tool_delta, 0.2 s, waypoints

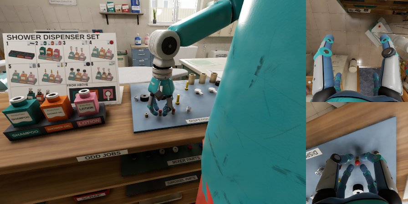R 27 248 354, 0 100 1, -60 0 80, 26, tips 0 -20 123, 20 0 123, 0 20 123, -20 0 123. L -456 -44 -142, 0 100 0, 53 0 85, 126, tips 0 73 123, 73 0 123, 0 -73 123, -73 0 123. Base. Head -58 31. Camera 279, 0 52 86, 100 0 0

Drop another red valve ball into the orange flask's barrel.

R501500500500500500486t500504500i494500498m500493498r505500498 L500500500 B500500500 E502500
